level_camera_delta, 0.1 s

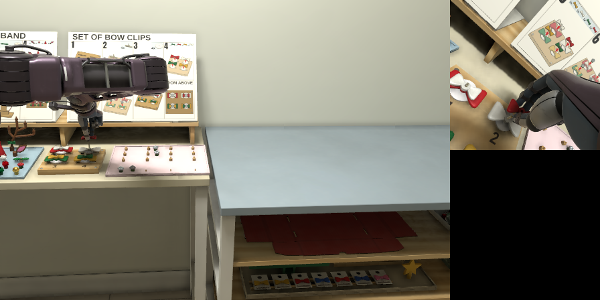R -404 504 1301, 0 100 5, -8 -5 100, 9, tips 13 28 105, 20 49 105, 5 50 105, -8 34 53, -18 34 47. Base. Camera 578, 1 38 92, 100 -3 0

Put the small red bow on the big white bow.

R500504499501502501491t500504499i500499500m500498499r500500501l500500500 B500500500
